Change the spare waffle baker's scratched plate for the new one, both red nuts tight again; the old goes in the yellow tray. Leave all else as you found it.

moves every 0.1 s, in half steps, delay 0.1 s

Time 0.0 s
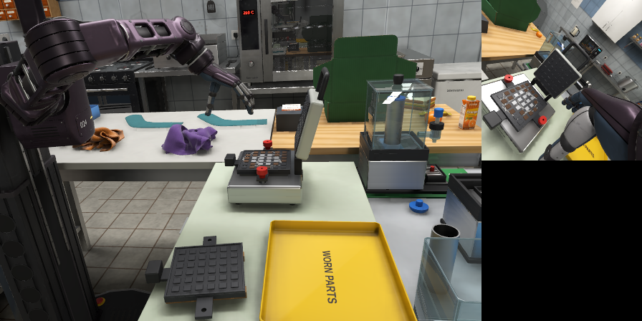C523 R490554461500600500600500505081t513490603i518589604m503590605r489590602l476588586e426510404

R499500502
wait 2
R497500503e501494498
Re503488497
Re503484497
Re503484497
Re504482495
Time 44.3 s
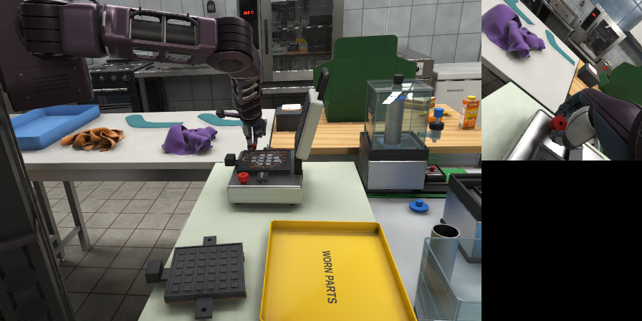C523 R502597511500600500520500598020t512522604i519555605m505555605r492535547l481535543e493515433

Rt501510498i500494499m500495499
Rt500502500i500499500m500499500
Rt500498500i500502500m500502500
Rt500496500i499504500m500504500
R497496500500498500500t500493500i500508500m500508500r500500501l500500501
R499482502t501488500i500513500m500513500r500498503l500499503
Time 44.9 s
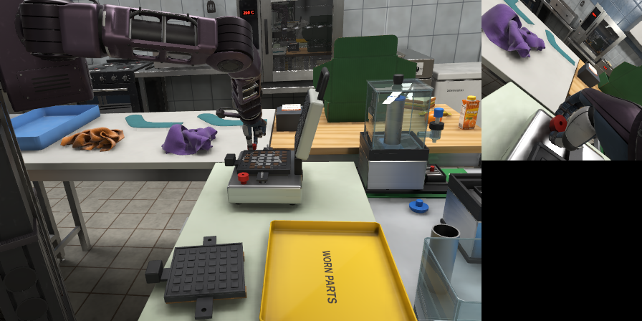C523 R502597510500600500519500598029t512518604i519559605m504560605r492535547l481535543e493515433

R499466502500500500500t501490500i500510500m501510500r500499505
R497460500t501494500i500506500r500499503l501498505
R497464500t500498500r500500502l500500503
R497478500r500500502
Rl500500501
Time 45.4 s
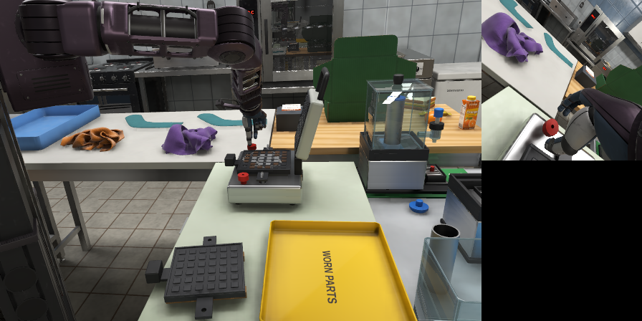C523 R502590510500600500519500598048t513509604i520569605m505570605r492534552l481534548e494510431

Rr500500502
Rr500500502l501500501
Rl501500502
Rt500499500i500502500m500501500
Rt500494501i500508501m500505501r500498508
Rt500487500i499515500m499512501r499505530l501497516
Rt500483499i498515499m498517500r497532546l498514537
Rt500486498i498511498m498515499r498551539l494543538
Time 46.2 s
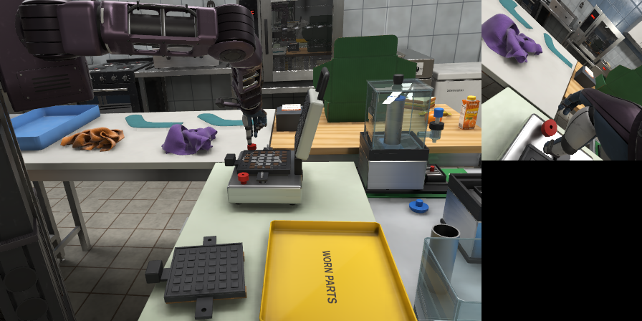C523 R502590510500600500519500598072t512497605i519583606m505581606r491537584l483531567e494510431

Rr499547519l493553521
Ri500503499r500527503l495540502
Rr500514498l499519494
Rt500503501i500497501m500496500r500501499l501496501
R494496495499490502500t500512501i500484501m500488500r500491499l501489504
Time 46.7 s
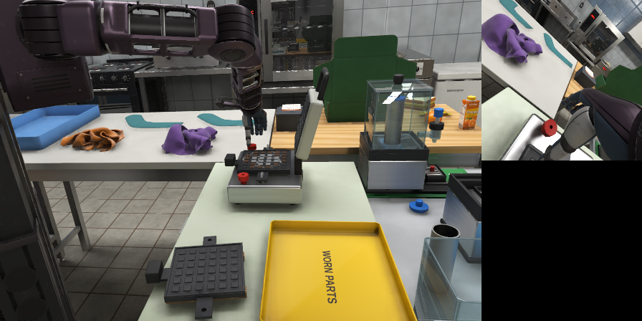C523 R502590510500600500519500598081t512490603i518589604m503589605r490587603l477582589e494510431

R488492487499476502500m500488500l500488503e502490489
R483486477497458500500t500513500i500488500m500488500r500489500l499488500e504506471
R476484469497444500500t500511500i500490500m500488500r500489500e504532456
R473482461496430499500t500513500i500488500m500488500r500489500e501544450
R470478455496420499500t500512500m500488500r500489500l500500499e500534463
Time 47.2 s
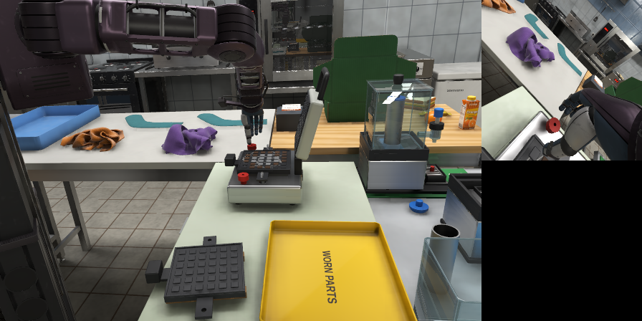C523 R499588506500600498491502600051t512507604i518569606m503571605r490571603l477563592e495513425

R467476453495412496500t500506500i500499500m500499500r500495500l500502500
R464476453495408496500t500501500i500499500m500498500l501500500
R462476452495406496500t500501500i500497500m500499500r500499500
R464476450495406496500t501508499i500493499m500495500l500499500e500494506
R465480449495408496500t500502500i500498500m500499500e502482513
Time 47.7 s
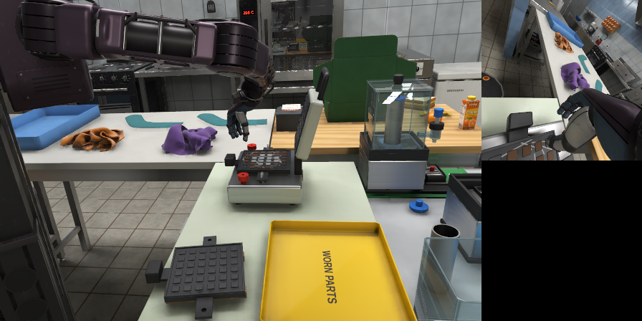C523 R492582494505600496428506569035t512515605i518561606m503564605r490563603l477564592e495516421

R466488450495410493500t500501500i500502500m500499500e503480515
R470500458497422495500i500503500e501490514
R479520472497448495500m500499500
R490530487497474497500
R495526496
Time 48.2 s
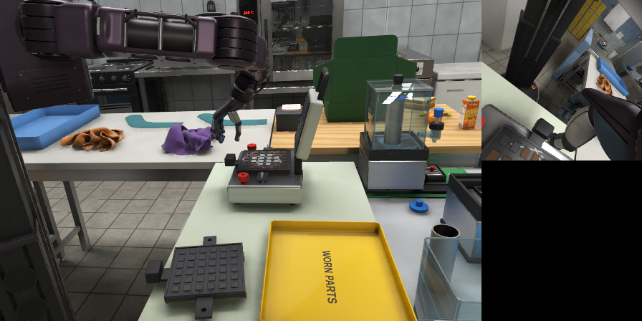C523 R486583484510599499402510516032t513517604i518561605m504562605r490563603l477564592e495514424

R496514499
hold
hold
hold
hold
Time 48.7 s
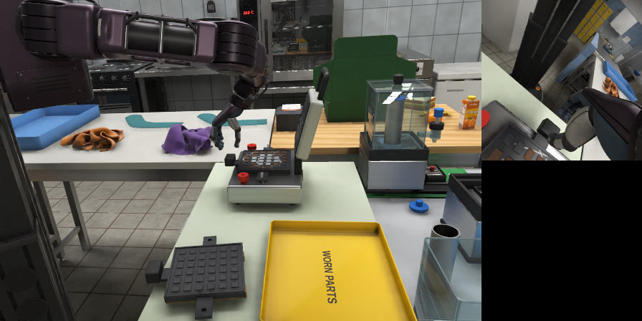C523 R486585484510599498402510515032t513517604i518562605m504562605r490563603l477564592e494515424

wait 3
R499514502500498500500
R499528502
R499542502
R497544503
R496540502501500498500
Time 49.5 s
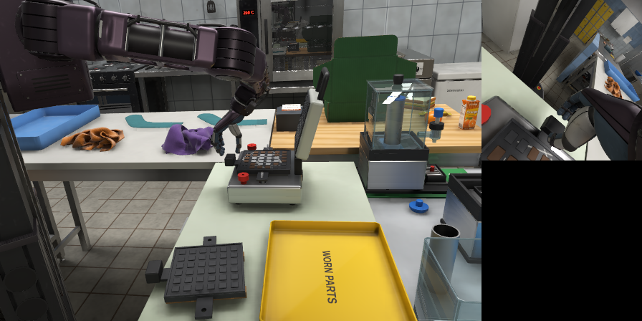C523 R486593485510600498401510514032t513517604i518562605m504562605r490563603l477564592e493520426

R496530502
R497516500
R497506500
hold
Rt500499500
hold
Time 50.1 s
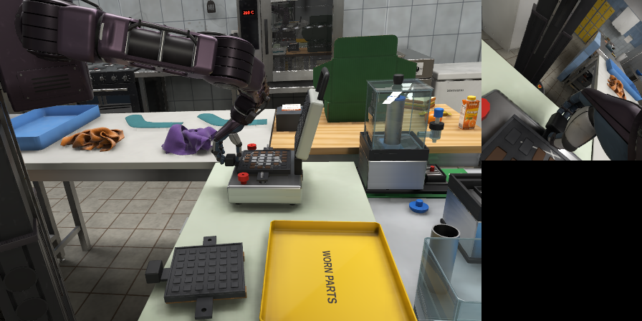C523 R486596484510599499402510514031t513518604i518562605m504562605r490563603l477564592e493522426

Rt500504500i500496500m500495500r500494500l500495500
hold
Rt500504500i500496500m500495500r500494500l500495500
Rt500504500i500496500m500495500r500494500l500495500
Rt500499500i500496500m500499500r500499500l500495500
R499500502498500499500t500501500i499500500m500499499r500498499l500495500
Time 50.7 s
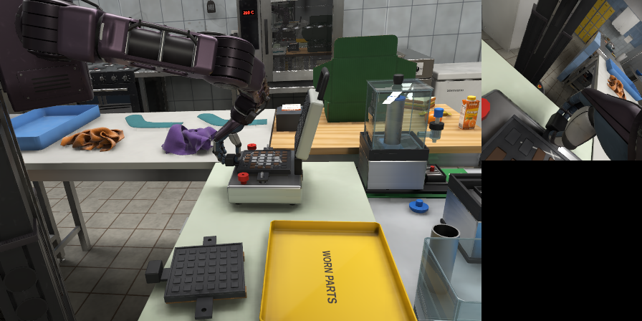C523 R486596484510599499402510514024t513520605i518557605m503557606r490556603l477557592e493522426

Rt501518495i499493498m500495498r500496499
Rt504535485i499484494m500490496r500495498
R497496500500500494500t506544474i500477490m500486494r500493498
R494492500499500483500t506542475i500477490r501492497e506478500
R493484502497500479500t506542475i498476490m501485494l500499500e507468498
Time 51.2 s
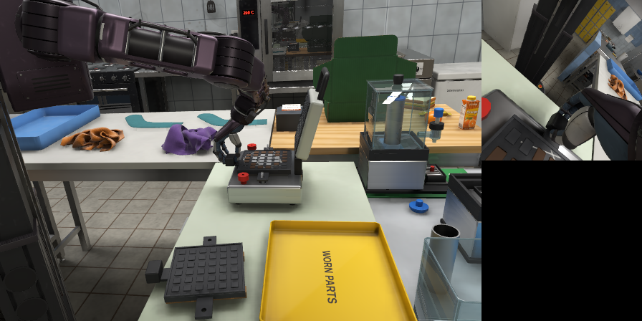C523 R486596484513599498402513514020t513523604i522555605m503556605r489556602l477553592e493521426

R494470500497500479500e508462499
R496460502497500485500t506544473m501487495r500495499e508462497
R497456500e508462494
R497462500e505472494
R497472500
